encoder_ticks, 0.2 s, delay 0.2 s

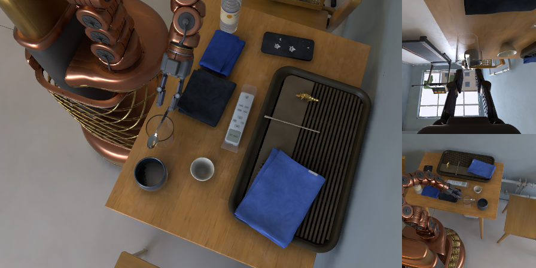R joints -6 -2 -21 35 -11 16 -82, 331 -190 138, -1 -77 -64, 100 0 0, 26. Torso joints 377. Camera 563 -518 999, -12 30 -94, 93 36 -1
1975,2026,1811,2447,1920,2235,1121,26,377

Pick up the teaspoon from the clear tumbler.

1960,2033,1805,2460,1928,2215,1140,26,377
